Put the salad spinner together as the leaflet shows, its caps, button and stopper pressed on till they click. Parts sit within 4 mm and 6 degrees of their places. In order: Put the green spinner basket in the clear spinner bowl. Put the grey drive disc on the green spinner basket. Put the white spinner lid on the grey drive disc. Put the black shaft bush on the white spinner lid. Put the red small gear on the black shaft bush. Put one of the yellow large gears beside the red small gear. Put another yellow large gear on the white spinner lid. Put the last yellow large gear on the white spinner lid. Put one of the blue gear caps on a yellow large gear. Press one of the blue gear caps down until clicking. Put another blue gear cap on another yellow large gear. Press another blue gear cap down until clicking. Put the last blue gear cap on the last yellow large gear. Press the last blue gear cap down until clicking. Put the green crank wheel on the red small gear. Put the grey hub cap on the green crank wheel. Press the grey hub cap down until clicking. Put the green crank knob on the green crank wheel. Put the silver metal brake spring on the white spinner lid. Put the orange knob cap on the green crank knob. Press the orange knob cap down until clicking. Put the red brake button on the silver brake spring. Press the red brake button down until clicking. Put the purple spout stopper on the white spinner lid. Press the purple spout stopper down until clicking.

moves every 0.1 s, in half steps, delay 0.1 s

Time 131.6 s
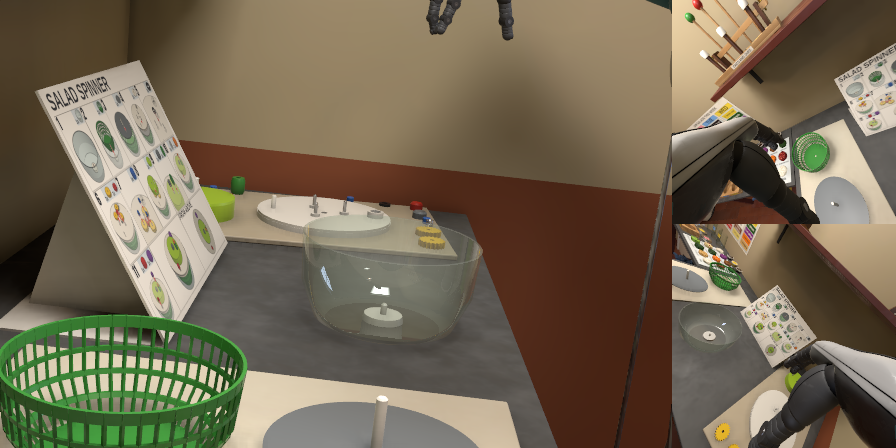C515 R554511605500600500406500466096t515488623i521606624m504606625e633490585 L521490450500600500594500534096t515512623i521394624m504394625e582456397

hold
R500504500 L500504500
R500512500e504508503 L500512500e503528505
R500524500e507518505 L500524500e504552512
R500536500e505530506 L500536500e504566512
R500544500e506536504 L500544500e504570512
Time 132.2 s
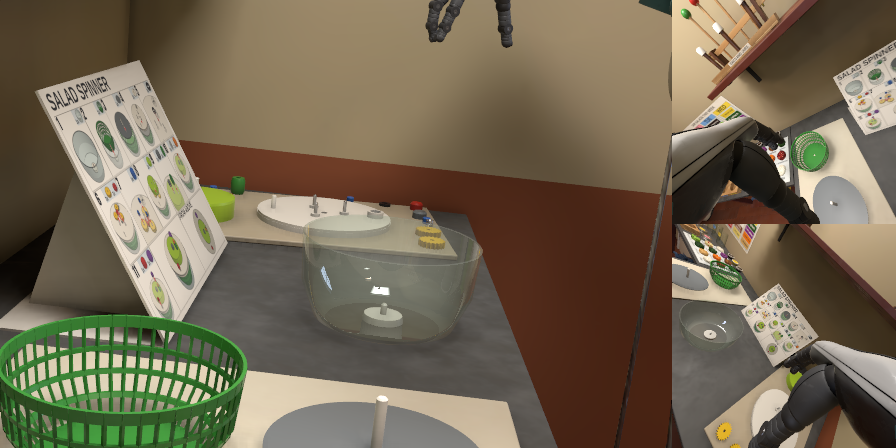C515 R554514605500600500406500466096t515488623i521606624m504606625e634492585 L521492450500600500594500534096t515512623i521394624m504394625e582462399

R500554500e507540501 L500554500e506576513
R500554500e504540500 L500554500e505570511
R500548500e503540501 L500548500e504562509
R500542500e503540501 L500544500e502556508
R500542500e501540502 L500544500e501556506
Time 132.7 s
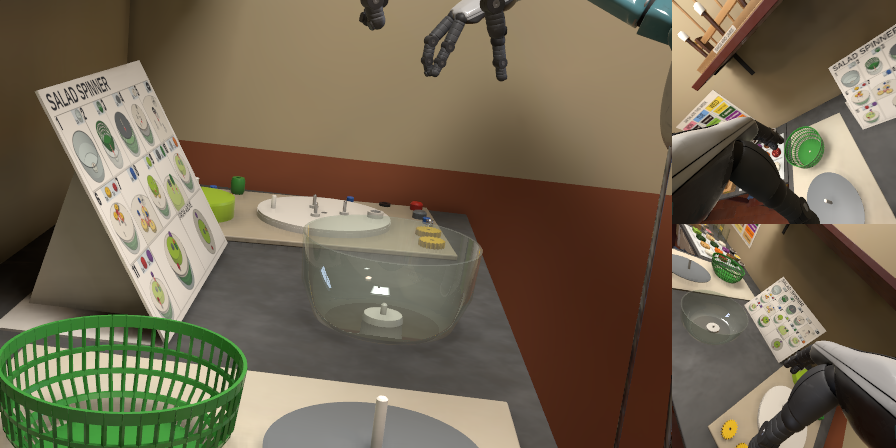C515 R554528605500600500406500466096t515488623i521606624m504606625e635502585 L521506450500600500594500534096t515512623i521394624m504394625e583480401

R500544500e501540502 L500544500e501556506
R500544500e503540501 L500544500e502558508
R500544500e503540501 L500544500e502556508
R500544500e503540501 L500544500e502556508
R500544500e501540502 L500542500e500556509
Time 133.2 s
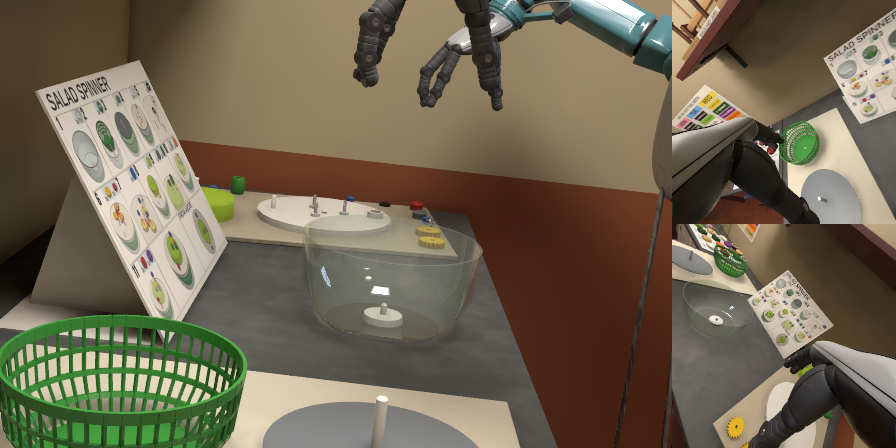C515 R554538605500600500406500466096t515488623i521606624m504606625e636512586 L521517450500600500594500534096t515512623i521394624m504394625e584494403

R500544500e501540502 L500544500e500558509
R500542500e501540502 L500544500e500558509
R500542500e500540500 L500544500e500558509
R500542500e500540500 L500542500e501558511
R500542500e503538501 L500540500e500558513
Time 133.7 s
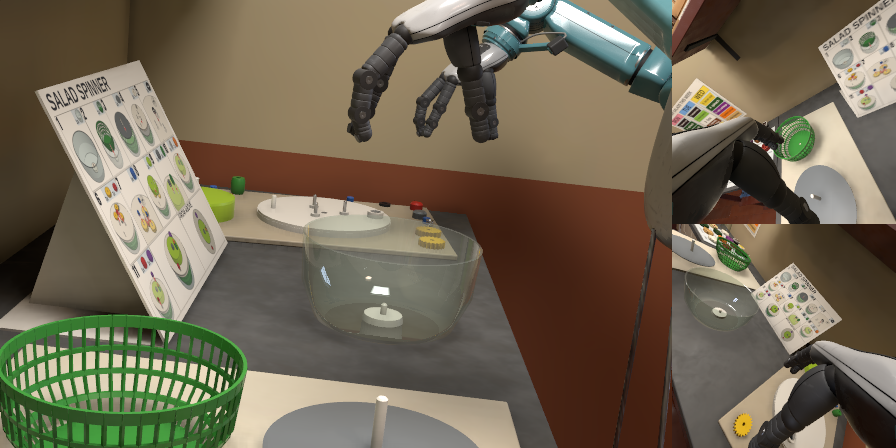C515 R554551605500600500406500466096t515488623i521606624m504606625e636523586 L520529450500600500594500534096t515512623i521394624m504394625e584510405

R500534500e502534504 L500534500e498556514
R500522500e502524504 L500522500e499544516
Re502508504 Le501526515
hold
hold
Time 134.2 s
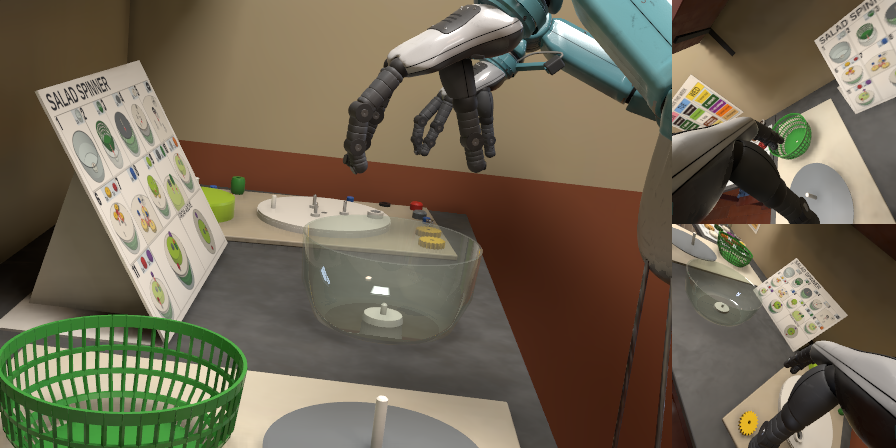C515 R554557605500600500406500466096t515488623i521606624m504606625e636530587 L520535450500600500594500534096t515512623i521394624m504394625e584522409

L500502500
hold
hold
L495504494499502503500t500495501i500505501m500506500
L487508487498504505500t500489501i500511501m500511500e503496479
L477512480499506507500t500489501i500512501m500512500e502490468
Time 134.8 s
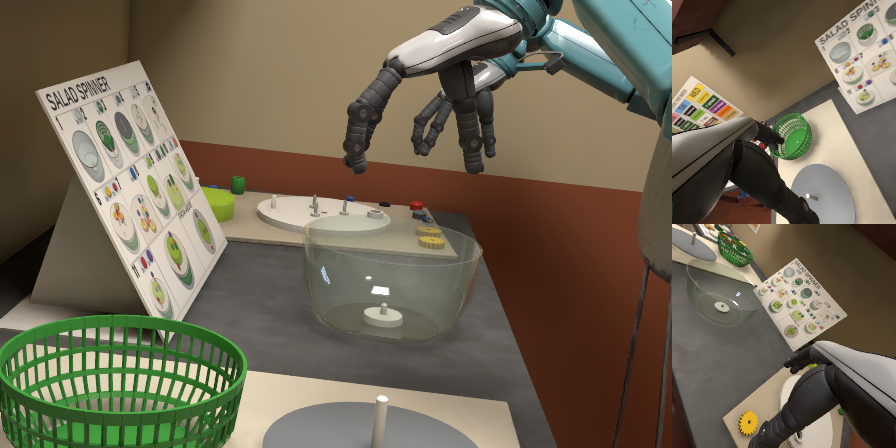C515 R554557605500600500406500466096t515488623i521606624m504606625e637530587 L520536450499600500594501533096t515509624i521398625m504397625e584522408

L470514475499506507500t500488500i500512500m500512500e504490467
L467518470499504507500t500488500i500511500m500512500
L466518468499506507500t500488500i500511500m500512500
L464520469497506508500t500487500i500511500m500512500
L464520469498506510500t500489500i500511500m500512500
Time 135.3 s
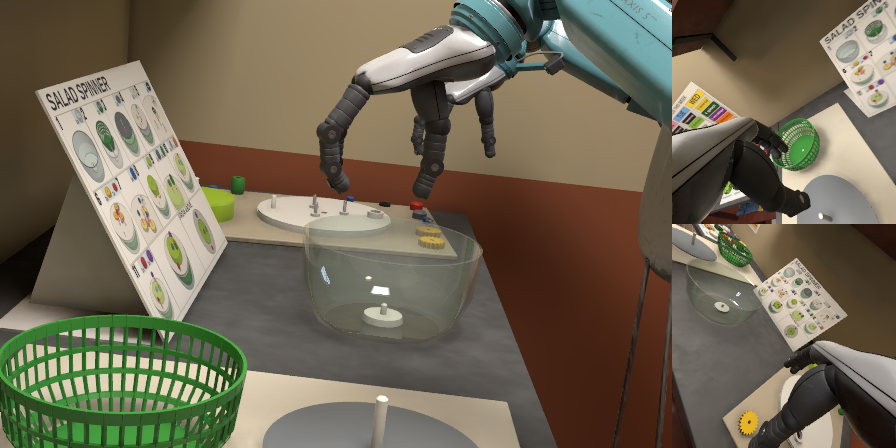C515 R554557605500600500406500466096t515488623i521606624m504606625e637529587 L511540442493600499596507528059t515490624i521417626m504416625e586521401

L465522471498506510500t500490500i500510500m500510500
L467522470498506510500t500498500i500506500m500505500
L467524470498506510500t500498500i500503500m500503500
L467526470498506510500t500501500m500501500
L467526470497508508500t500490498i500508498m500504499
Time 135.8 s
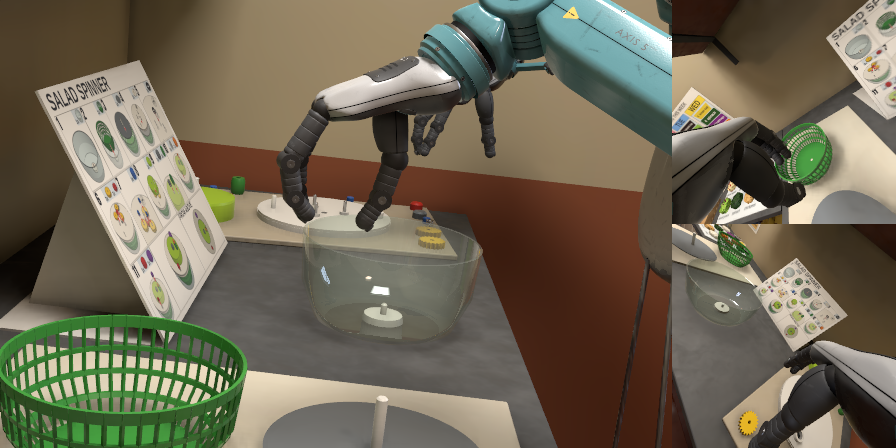C515 R554557605500600500406500466096t515488623i521606624m504606625e637529587 L503545435485599497596515524038t515481625i521428626m504427625e588522397

L468526471499508507500t500498500i500501500m500501500
L469528473500506509500t500492499i500505499m500503499
L470532472498506510500t500502501i500496501m500499501
L473536473498506510500m500499500
L474538475498506510500
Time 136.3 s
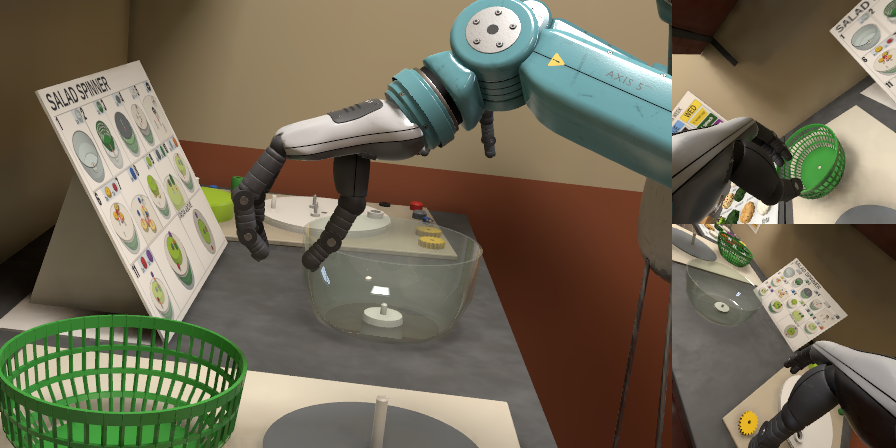C515 R554557605500600500406500466096t515488623i521606624m504606625e637529587 L494553427477597497596523517030t515475624i521431625m504430625e590523395

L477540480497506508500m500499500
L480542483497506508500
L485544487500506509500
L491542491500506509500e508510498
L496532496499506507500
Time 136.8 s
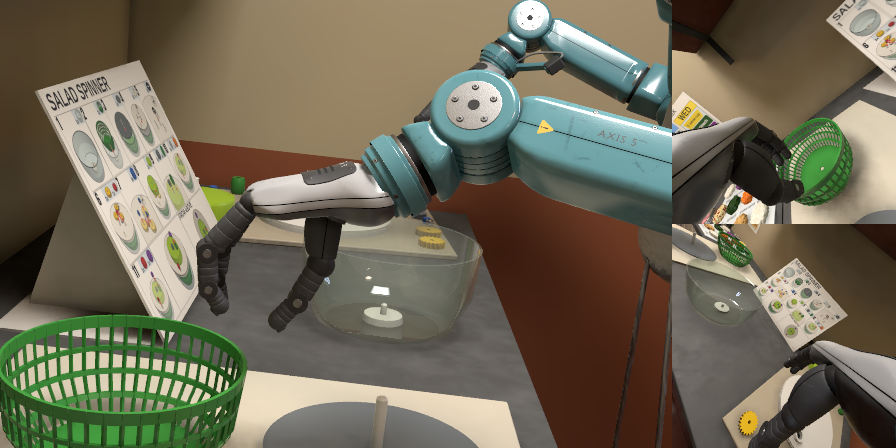C515 R554557605500600500406500466096t515488623i521606624m504606625e637529587 L488563423470595497595530512034t515478625i521429626m504429625e592526395

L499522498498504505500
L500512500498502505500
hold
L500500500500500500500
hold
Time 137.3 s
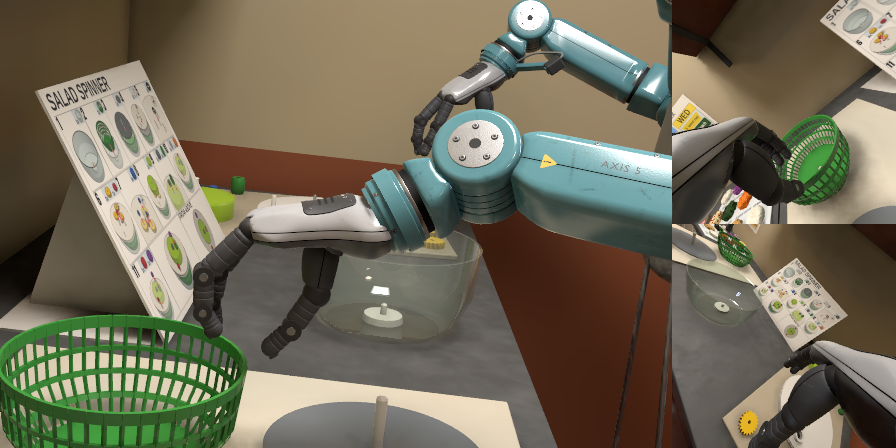C515 R554557605500600500406500466096t515488623i521606624m504606625e637529587 L488568422466594497593535508034t515478625i521429626m504429625e594528395

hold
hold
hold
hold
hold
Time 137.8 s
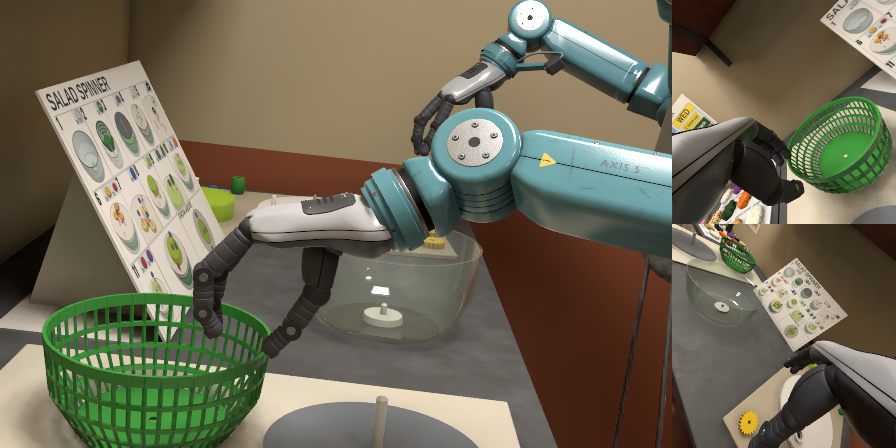C515 R554557605500600500406500466096t515488623i521606624m504606625e637529587 L488568422466594497594534508034t515478625i521429626m504429625e593528395

L507512501
L512528501
L509544500
L501552502
L496546502
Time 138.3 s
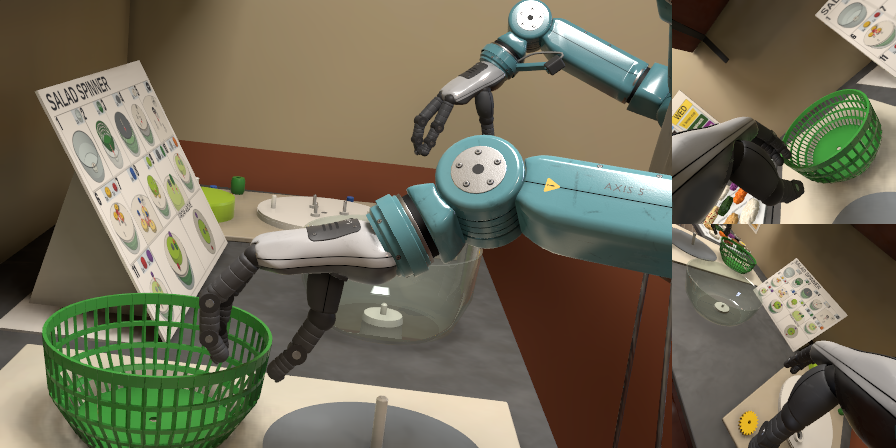C515 R554557605500600500406500466096t515488623i521606624m504606625e637529587 L489574422466594497594534509034t515478625i521429626m504429625e595530396

L494536501
L493530499
L494516501
L498506501
L500502500
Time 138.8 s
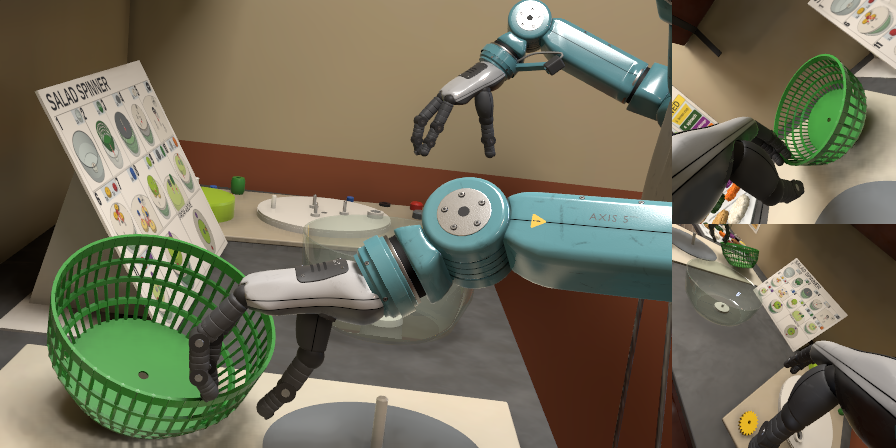C515 R554557605500600500406500466096t515488623i521606624m504606625e637529587 L488581422466594497594534508034t515478625i521429626m504429625e594532400

hold
hold
Lt500494500i500506500m500505501
Lm500505500
Lt500494500i500506500m500505500
Lt500495500i500506500m500506500
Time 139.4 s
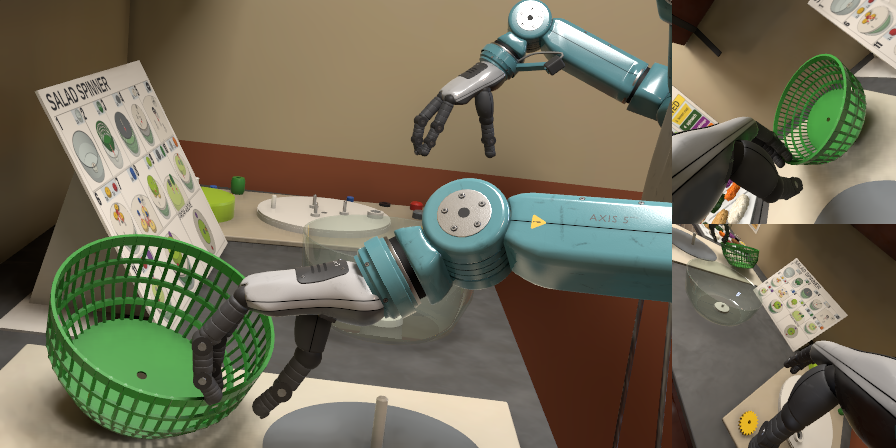C515 R554557605500600500406500466096t515488623i521606624m504606625e637529587 L488581422466594497594534508026t515474625i521433626m504432626e594532400

Lt500495500i500501500m500505500
Lt500495500m500505500
Lt500495500m500506500
Lt500495500m500505500
Lt499495500m500506500
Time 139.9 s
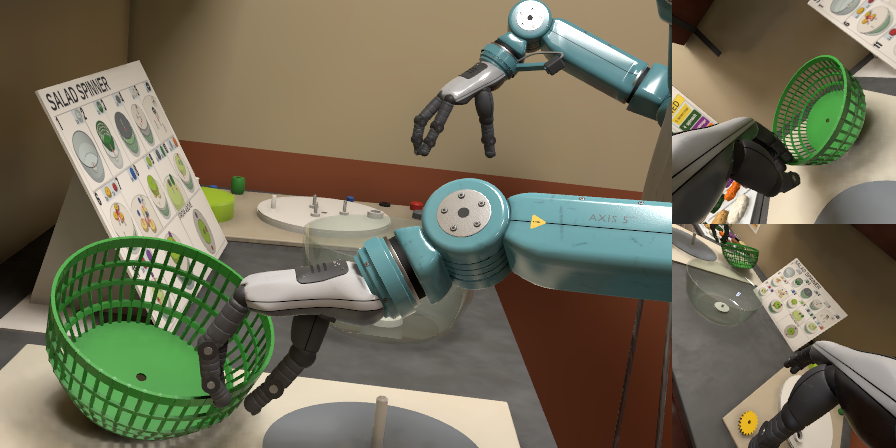C515 R554557605500600500406500466096t515488623i521606624m504606625e637529587 L488581422466594497594534508014t516466625i521435626m504440626e594532400

Lt499495500m500506500
Lt500495500m500506500
Lt500496500i500502500m500502500
Lt501491497i500508498m500502498
Lt502480491i499516495m500505496
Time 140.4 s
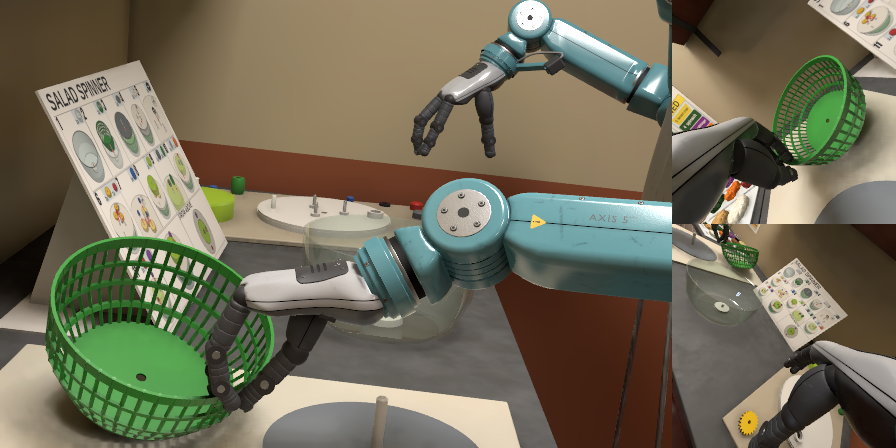C515 R554557605500600500406500466096t515488623i521606624m504606625e637529587 L488581422466594497594534508003t515459625i521435626m504448626e594532400

Lt504470483i499522491m501509494
Lt504474484
Lt504477487i499519492m501509496
Li498515493
hold
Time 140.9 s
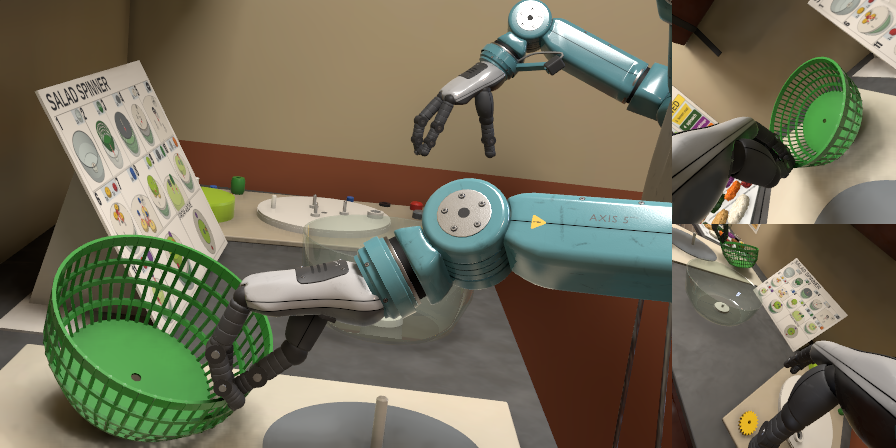C515 R554557605500600500406500466096t515488623i521606624m504606625e637529587 L488581422466594497594534508000t516448620i522444623m505451623e594532400

Lt502483491i498513495m499506497
Lt499512505i500495502m499498502
Lt500507503i500498501m499498501
Lt501500500i499503499m501500500
Lt501489495i499511496m500504498
Lt501485493i499514495m500506498
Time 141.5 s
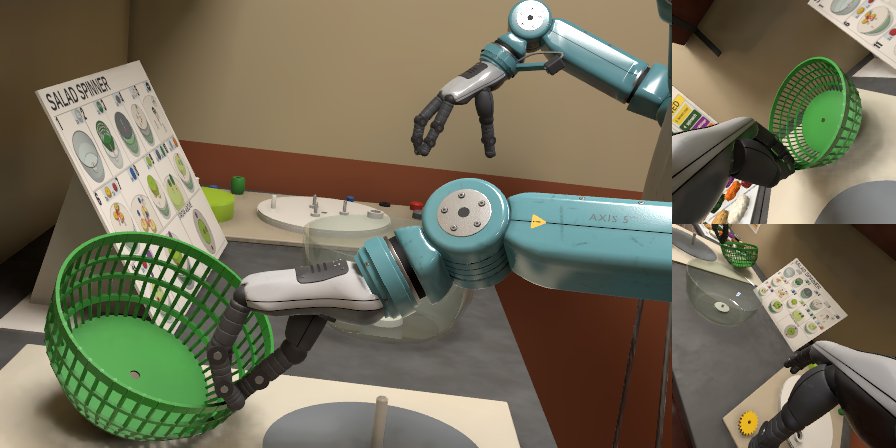C515 R554557605500600500406500466096t515488623i521606624m504606625e637529587 L488581422466594497594534508000t517451622i521442625m504451624e594532400

Lt501485492i500513495m500506497
Lt501492497i500508497m501502499
Lt501491496i499509496m501502498
Lt500499499i499505498m500497500
Lt499506502i500501500m499495501
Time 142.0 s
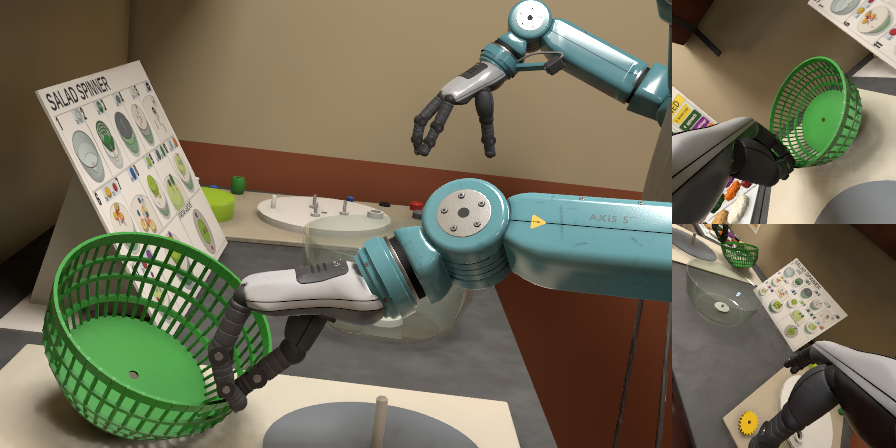C515 R554557605500600500406500466096t515488623i521606624m504606625e637529587 L488581422466594497594534508000t516449621i522443625m504453623e594532400

Lt499513503i500496500m499491502
Lt499518503i500490500m500486502
Lt499522502i500486500m500487501
Lt500518501i500483500m500485501
Li499485499
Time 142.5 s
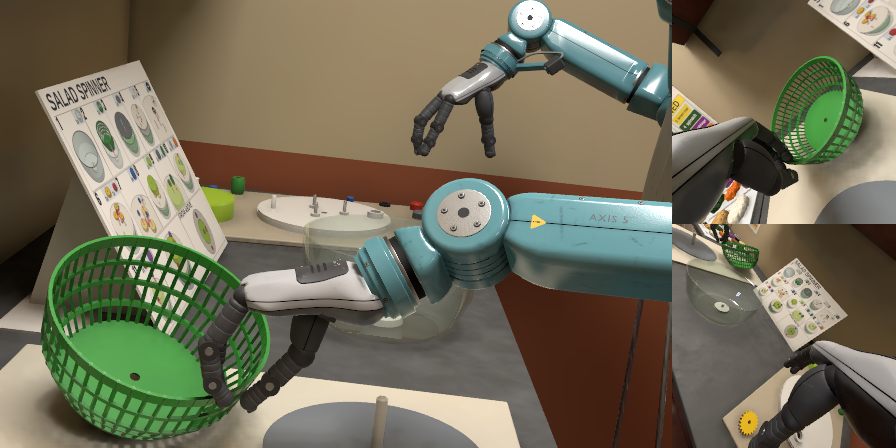C515 R554557605500600500406500466096t515488623i521606624m504606625e637529587 L488581422466594497594534508015t515466624i521432625m504439625e594532400

Li499490499m500493500
Li499495500
hold
L500498500t500501500i500501501
L500494500i500503500
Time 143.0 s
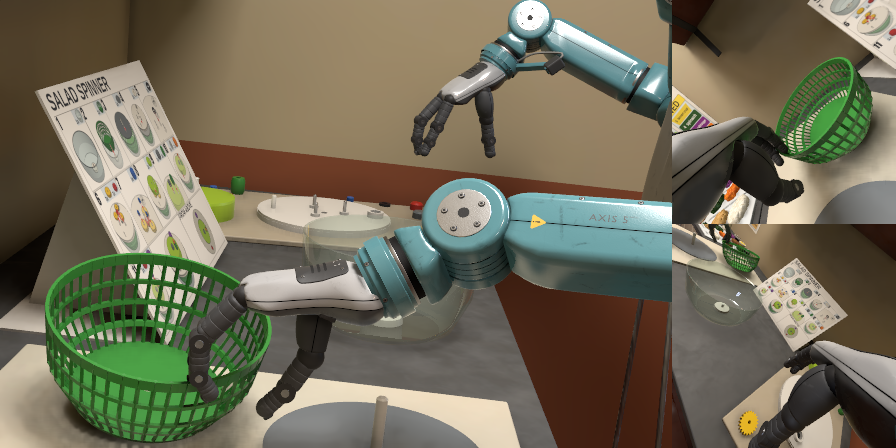C515 R554557605500600500406500466096t515488623i521606624m504606625e637529587 L488581422466594497594534508040t515477624i520416625m504429625e594532400

L500488500i501505500
L499482498i500505500
L501472497i500505500
L500460500
L501452502
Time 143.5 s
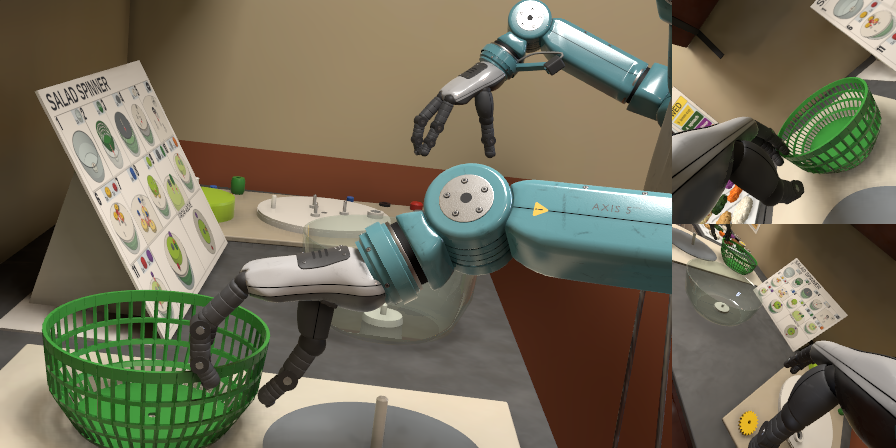C515 R554557605500600500406500466096t515488623i521606624m504606625e637529587 L488577422466594497594534508037t515478624i521422625m504429625e594531398

L500454500i500502500
L500464500i500503500
L500480500i500504500
Li500504500
hold
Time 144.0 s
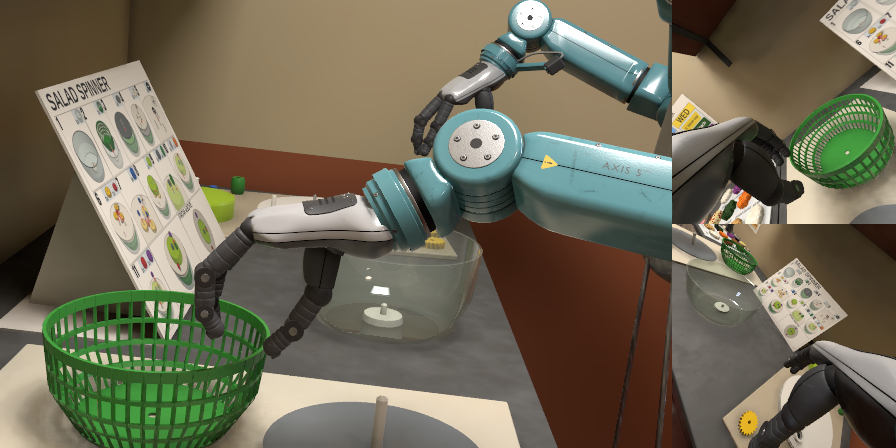C515 R554557605500600500406500466096t515488623i521606624m504606625e637529587 L488568422466594497594534508035t515478624i521426625m504429625e594529395

hold
hold
L504500521
L508500543
L512500568
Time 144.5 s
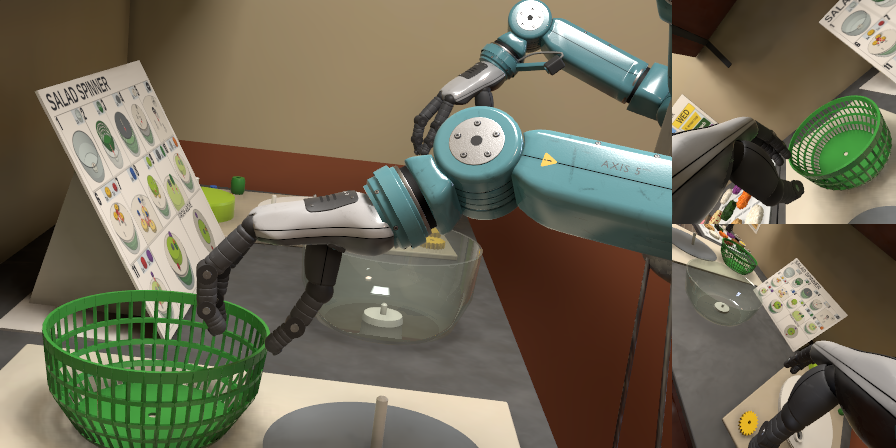C515 R554557605500600500406500466096t515488623i521606624m504606625e637529587 L488567425466594497594534508034t515478624i521429625m504429625e594529396

L514500578e494510537
L514500569e494506532
L511500548
L505500524
hold
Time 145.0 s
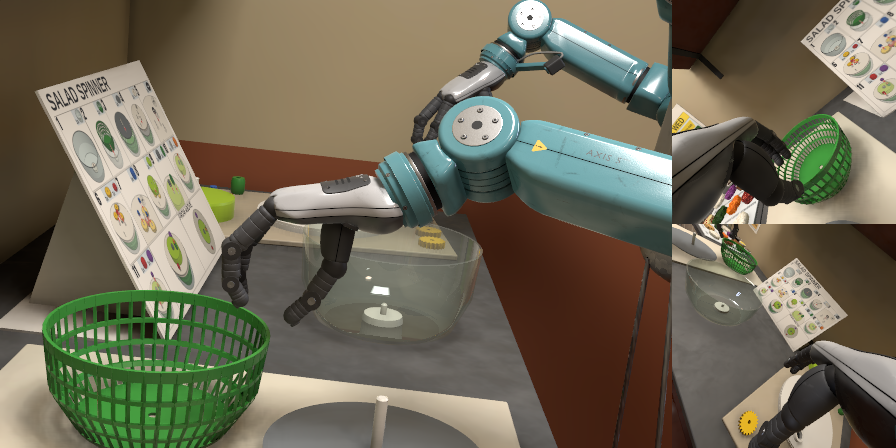C515 R554557605500600500406500466096t515488623i521606624m504606625e637529587 L491567440466594497594534509034t515478624i521429625m504429625e593531404

hold
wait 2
L506514499
L512528501
L507546501
L500554500
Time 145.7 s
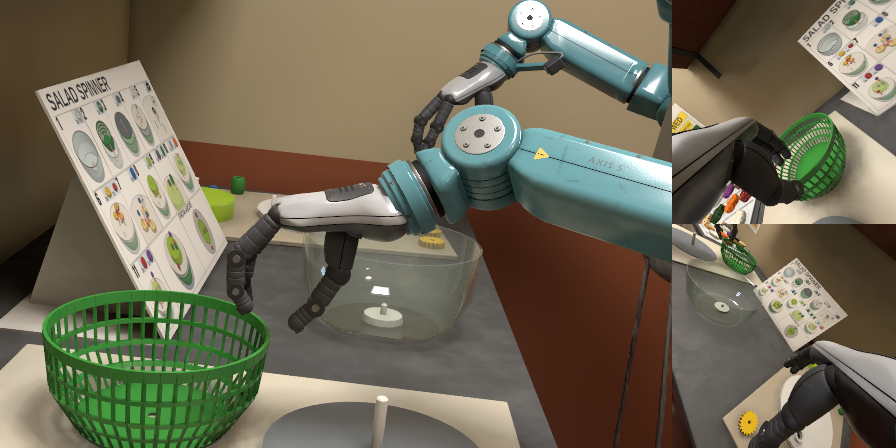C515 R554557605500600500406500466096t515488623i521606624m504606625e637529586 L492569441466594497594534508034t515478624i521429625m504429625e594533405

L494548501
L491534500
L493520499501500502500
L495514498
hold
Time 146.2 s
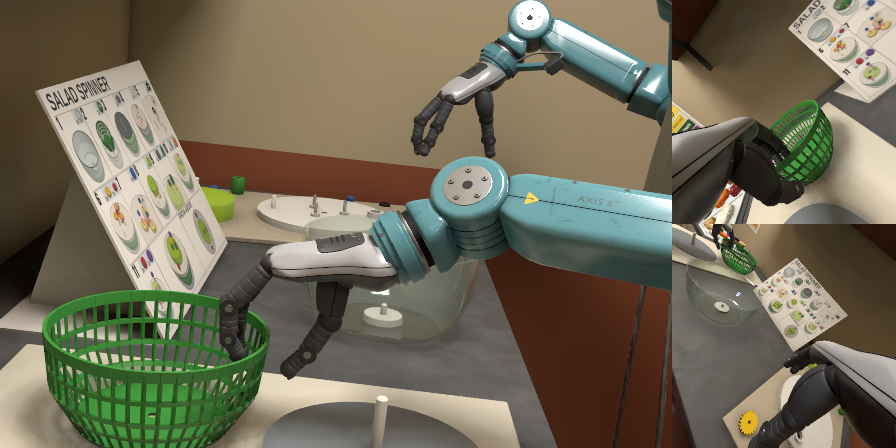C515 R554557605500600500406500466096t515488623i521606624m504606625e637529586 L492581441466594497594534508034t515478624i521429625m504429625e594535409

hold
hold
Lt500497500i500502500m500502500
Lt500495500i500504500m500505500
hold
Lt500495500i500504500m500505500
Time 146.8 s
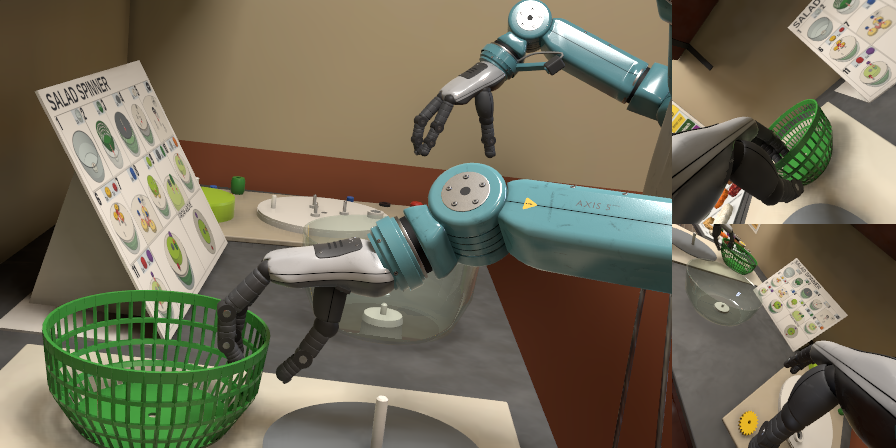C515 R554557605500600500406500466096t515488623i521606624m504606625e637529586 L491581441465594497593535508030t515476624i521431625m504431625e594535409

Lt500496500i500504500m500505500
Lt500496500i500504500m500505500
Lt500496500i500504500m500505500
Lt500496500i500504500m500505500
Lt500496500i500504500m500505500
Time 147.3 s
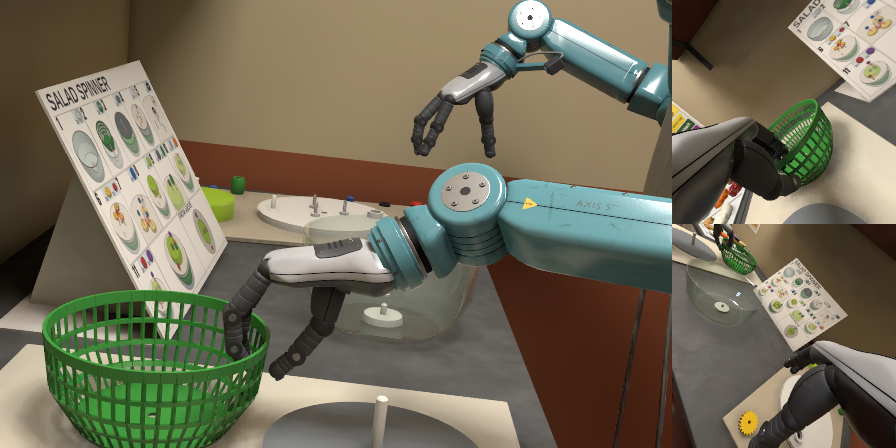C515 R554557605500600500406500466096t515488623i521606624m504606625e637529586 L491581441465594497593535508018t515470624i521436625m504438625e594535409

Lt500495500i500504500m500505500
Lt500495500i500504500m500505500
Lt500495500i500504500m500505500
Lt500495500i500505500m500505500
Lt499500500i500505500m500500499
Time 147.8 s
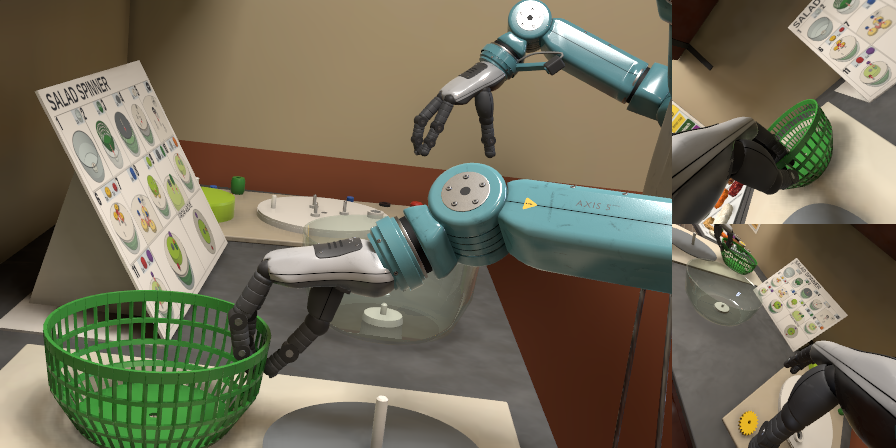C515 R554557605500600500406500466096t515488623i521606624m504606625e637529586 L491581441465594497593535508004t516463625i521443625m504445626e594535409

Li500505500m500500499
L500502500t500491497i500503498m501504498
Lt502476491i499511495m501510497
Lt505464483i499519490m501514494
Lt505463480i498522488m501515492
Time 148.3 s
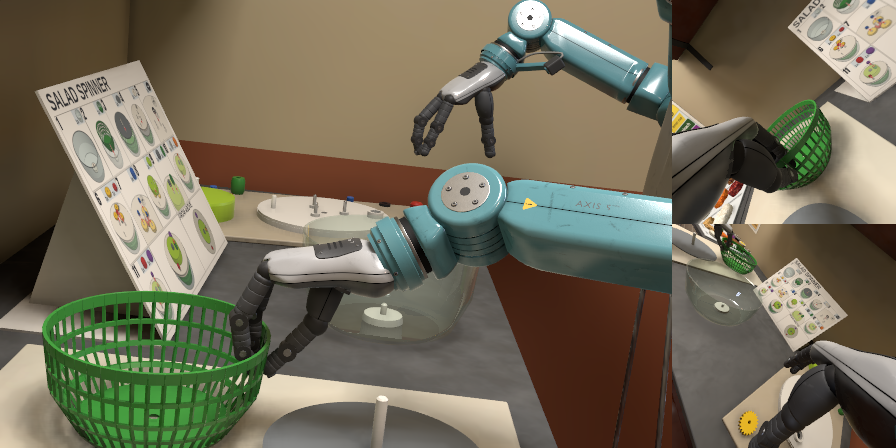C515 R554557605500600500406500466096t515488623i521606624m504606625e637529586 L491581441466594497593535508000t515461624i521447625m504446625e594535409

hold
Li499523487
hold
hold
L501490502
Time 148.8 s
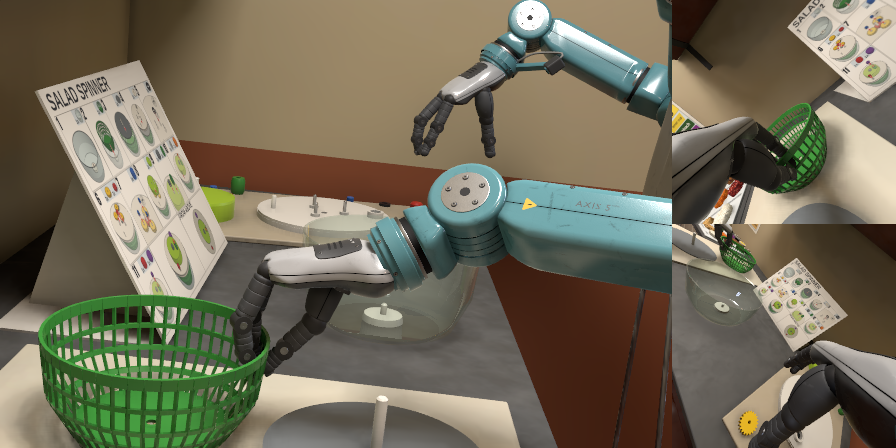C515 R554557605500600500406500466096t515488623i521606624m504606625e637529586 L491582441466594497593535508000t515459624i521447625m501448625e594535409

L504480503
L507470510
L514466520
L527454536498508501500e503500483
L537446546498516501500
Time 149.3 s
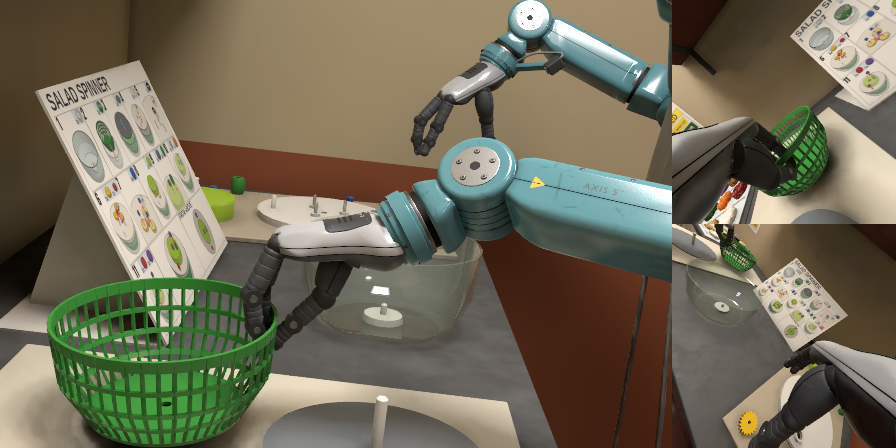C515 R554557605500600500406500466096t515488623i521606624m504606625e637529586 L493575444466594497594534508000t515458624i521446625m501448625e595535408

L541444555500520500500
L543448559500520500500
L546450560500520500500
L546450560500522500500
L546452560500524500500
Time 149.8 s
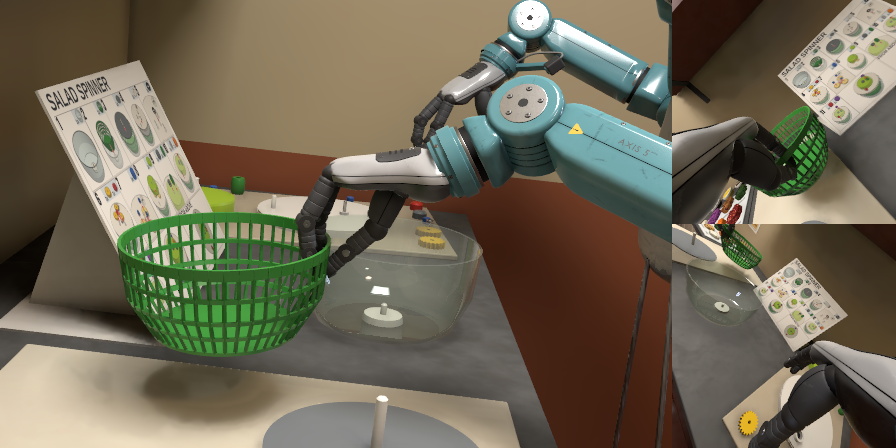C515 R554557605500600500406500466096t515488623i521606624m504606625e637529587 L505561459466594503593535491000t515458624i521446625m501448625e596535404

L544454561500524500500e491490496
L545456563502524499500e488488499
L547456562502524499500e488490504
L547458563501524502500e489490510
L548460565501524502500t504465481i498525487m504515492
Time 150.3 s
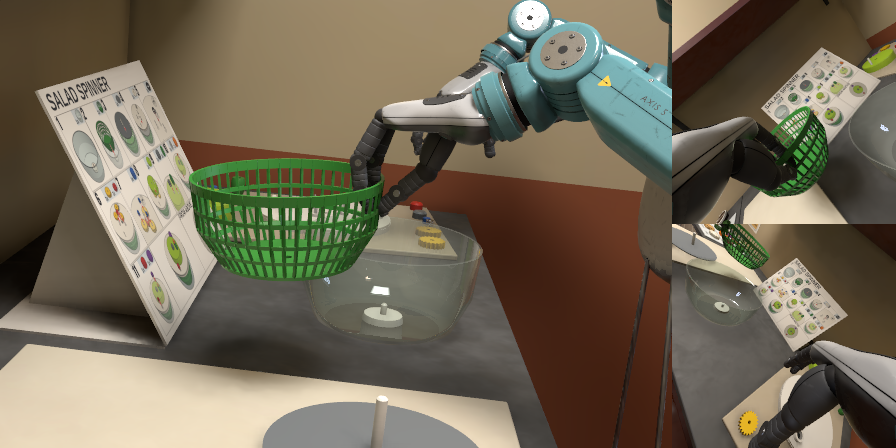C515 R554557605500600500406500466096t515488623i521606624m504606625e637529587 L515551473467594510590534474000t515458624i521446625m501448625e594533404

L549466567500524500500
L551472566500524500500
L550476569500524500500
L550486569500524500500e481484516
L549506567502524499500e478474504
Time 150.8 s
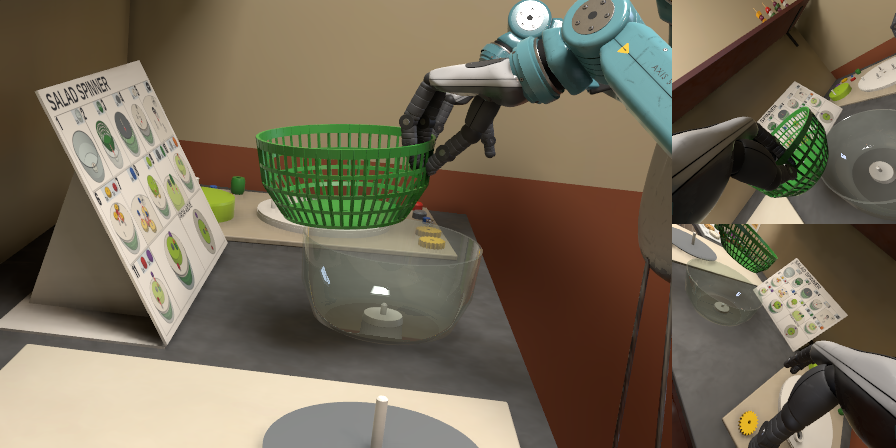C515 R554557605500600500406500466096t515488623i521606624m504606625e637529587 L530542493470594517581535453000t516458624i520446625m504448626e591531409

L545532558502524499500e483476497
L531558540500524500500e499494494
L515576521500522500500e513512489
L505580506502522499500e515518486
L500572500503520501500e512512483
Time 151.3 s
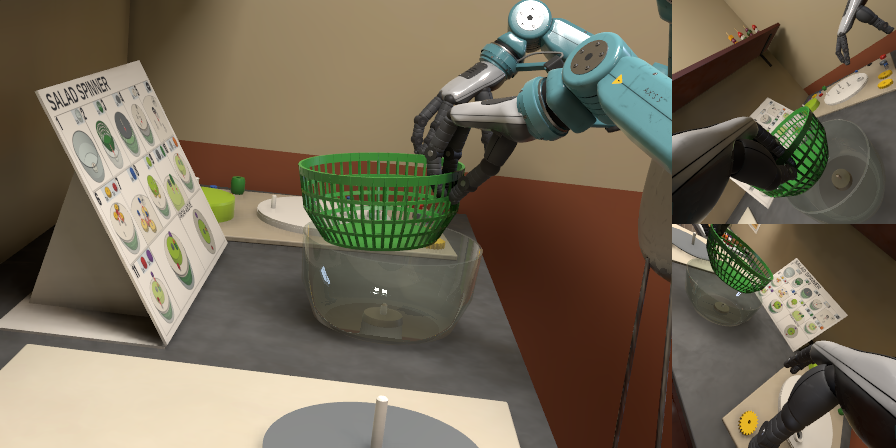C515 R554557605500600500406500466096t515488623i521606624m504606625e637529586 L538553504474594522571534439000t516458624i520446625m504448626e589528409

L499554498501520502500
L499536498500518500500
L498518496500510500500
L497506499
hold
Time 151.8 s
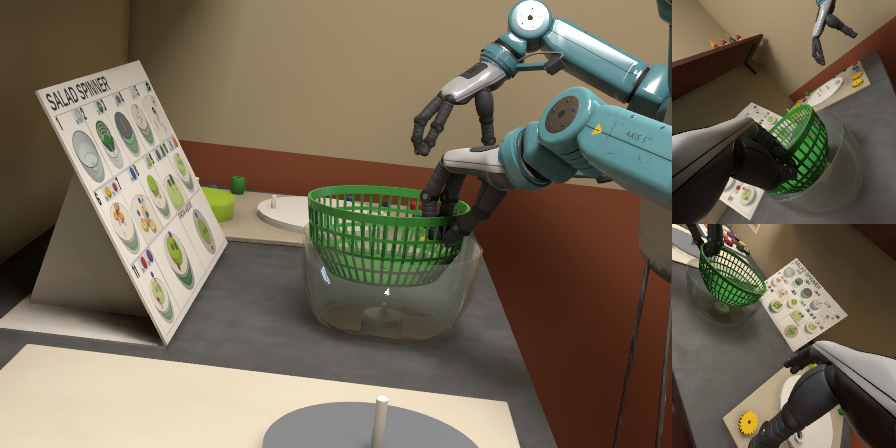C515 R554557605500600500406500466096t515488623i521606624m504606625e637529587 L538565504477594526560535428000t516458624i520447625m504448626e590528406

L500500500
hold
hold
Re492512493
Re475532481
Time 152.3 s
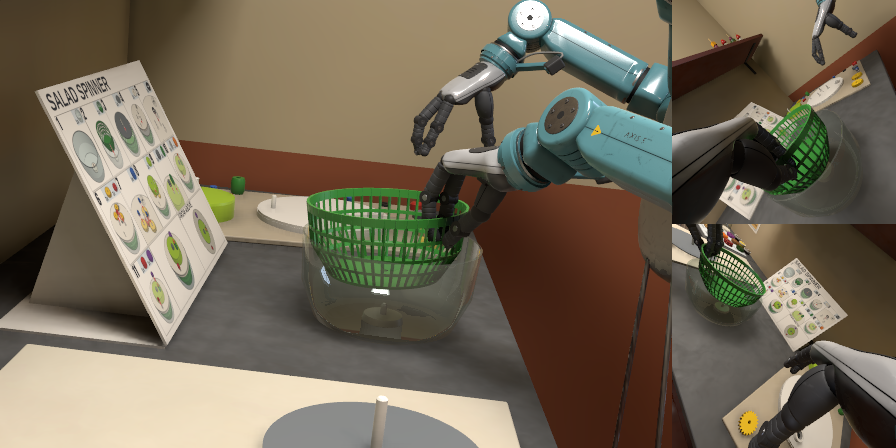C515 R554557605500600500406500466096t515488623i521606624m504606625e637529587 L538565504477594526560535428000t516458624i520447625m504447626e590528406

Re462548472
Re455550469
Re452546471 Lt503466481i499524486
Re449542470
Re445538471
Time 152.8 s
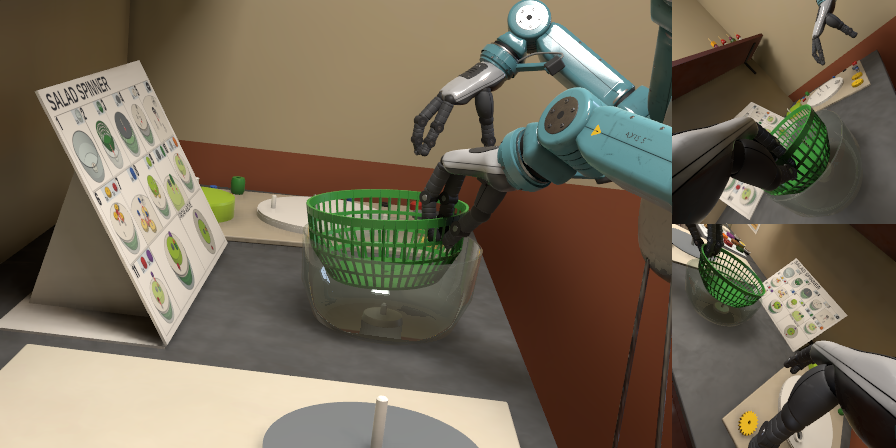C515 R554557605500600500406500466096t515488623i521606624m504606625e627540580 L538565504478594526561535428000t515459624i520447625m504447626e590528406

Re458524479
hold
hold
hold
hold
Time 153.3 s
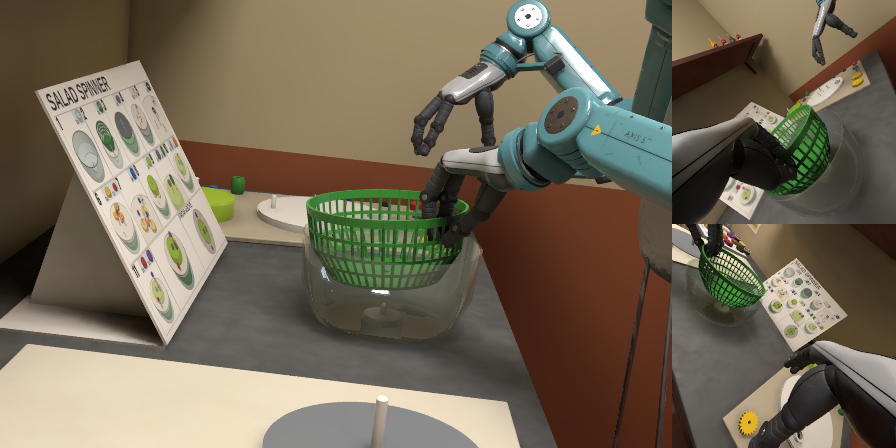C515 R554557605500600500406500466096t515488623i521606624m504606625e619545575 L538565504478594526561535428000t515458624i520447625m504447626e590528406

R494496492500488500500t500501500i500499500m500499500e507490514 L504500503503500501500
R486494485500476500500t500505501i500495501m500495500e513478530 L507500505504502503500
R479490477500470500500t500504501i500495501e512470537 L509500509504502503500
R473488469500470500500t500505501i500495501m500495500e505468538 L512498510504500503500
R468486462500468500500t500506501i500497501m500499500e497468539 L511498508504500503500
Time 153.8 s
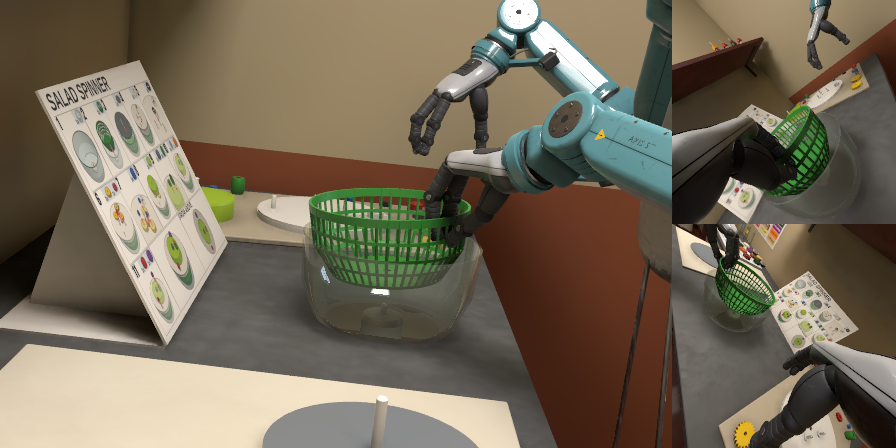C515 R551555602500600500413500451095t515492624i521601625m504602625e621542580 L539565505477593528559537428000t515458624i520446625m504448626e590529406

R466486459500466500500t500518503i500489502m500495501e491466540 L506500504504500503500
R465484457500464500500t500504501i500498500m500498500e485464541 L503500501
R465484457498464501500t500513501i500492501m500494500e478464540
R465486457498464501500t500492498i500505498m500500499e467470532
R462486456498464501500m500501500
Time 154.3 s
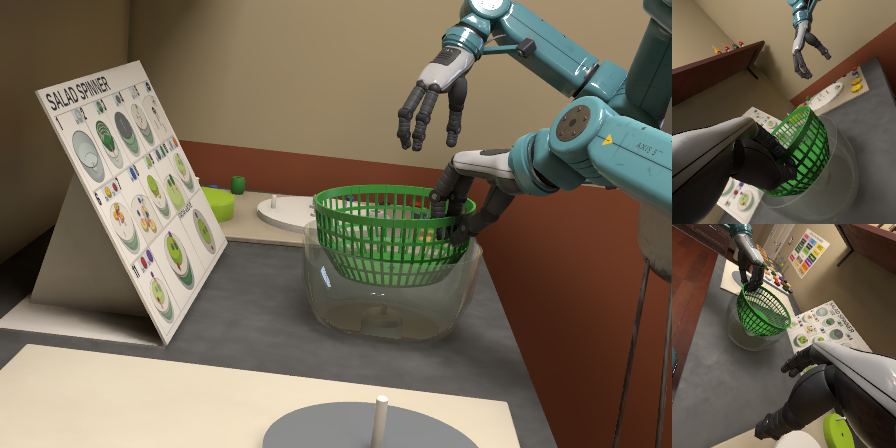C515 R542552591500600500432500426074t515506626i521592627m504596625e618532591 L541565506476592530559539429000t515458624i520446625m504448626e592531406

R462486456500462500500i500506499
R463486458500462500500
R463488458500462500500
R465488457498462501500
R465488457498462501500
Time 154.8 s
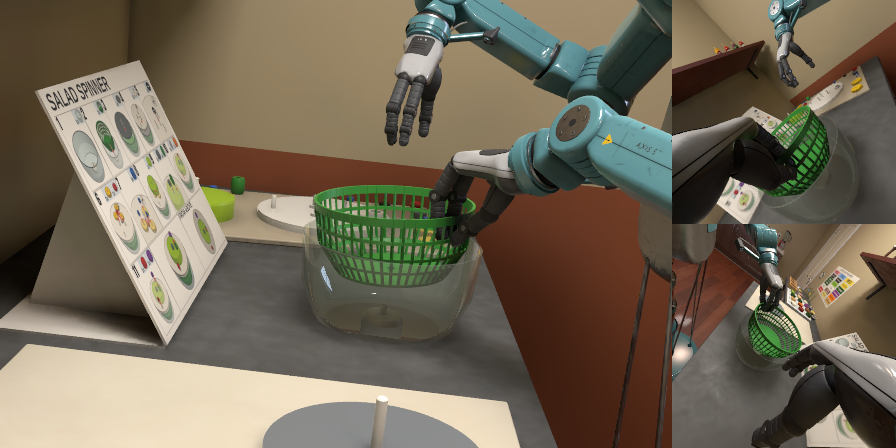C515 R533548579501600500461501408088t515496624i521599626m504598625e605526597 L541565506476592530559538429000t515458624i520446625m504448626e592531406

R465488457500462500500
R464488455501462502500
R462490456499462503500
R462492456498462501500
R462492456500462500500
